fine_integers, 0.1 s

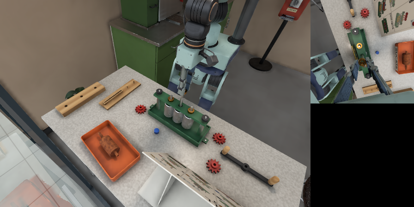R 401 97 235, 1 0 -100, 100 -5 1, 27. Base. Camera 857 280 671, -55 -38 -75, -60 80 2
40091,9739,23541,22755,21581,100,2683,0,0,0

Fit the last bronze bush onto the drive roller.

39991,9748,22641,22745,21589,105,0,3,0,0
